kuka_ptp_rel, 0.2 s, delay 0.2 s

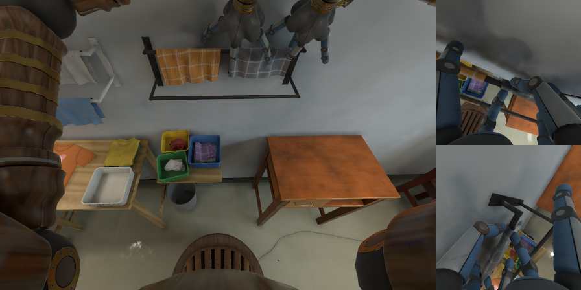R joints 59 106 -75 111 86 -80 -104, 745 -266 556, 50 1 -87, -82 33 -47, 15, tips 0 -19 181, 129 0 171, 2 15 181, -127 0 172. L joints 18 109 -82 97 -100 91 61, 741 -69 556, 50 1 -87, 82 -33 47, 15, tips 0 19 181, 124 0 173, -1 -15 180, -121 0 175. Torso joints 405. Base. Head 0 54. Camera 112 -2 859, 58 0 -82, 0 -100 0

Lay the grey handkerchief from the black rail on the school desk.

R: PTP_REL {A1 0.01, A2 0.07, A3 0.13, A4 0.04, A5 0.10, A6 -0.10, A7 0.05}
R: GRIP(0.6)
L: PTP_REL {A1 0.02, A2 0.07, A3 0.07, A4 0.01, A5 0.09, A6 0.06, A7 0.00}
L: GRIP(0.3)
L: SET_index({index_x -0.9, index_y 0.0, index_z -0.1})
